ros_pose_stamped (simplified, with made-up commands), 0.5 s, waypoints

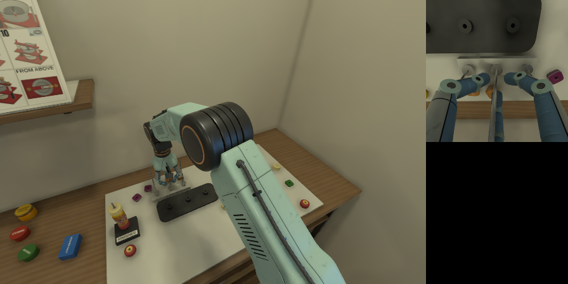R 588 118 100, 1 0 -100, 51 86 1, 25, tips 0 -20 147, 18 10 147, -18 10 147. Base. Camera 48 172 695, 71 -35 -61, -44 -90 0
pose: {position: {x: 0.5876, y: 0.1177, z: 0.1001}, orientation: {x: 0.263, y: 0.965, z: 0.003, w: 0.002}}
gripper: {position: 0.0254}
thumb: {thumb_x: 0.0000, thumb_y: -0.0204, thumb_z: 0.1472}
index: {index_x: 0.0180, index_y: 0.0104, index_z: 0.1472}
middle: {middle_x: -0.0180, middle_y: 0.0104, middle_z: 0.1472}
base: {forward: 0.0000, left: 0.0000, turn_left: 0.000}

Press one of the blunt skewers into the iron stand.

pose: {position: {x: 0.5868, y: 0.1181, z: 0.1051}, orientation: {x: 0.263, y: 0.965, z: 0.004, w: -0.001}}
gripper: {position: 0.0247}
thumb: {thumb_x: 0.0000, thumb_y: -0.0207, thumb_z: 0.1465}
index: {index_x: 0.0176, index_y: 0.0101, index_z: 0.1467}
middle: {middle_x: -0.0176, middle_y: 0.0101, middle_z: 0.1467}
base: {forward: -0.0005, left: -0.0001, turn_left: 0.000}
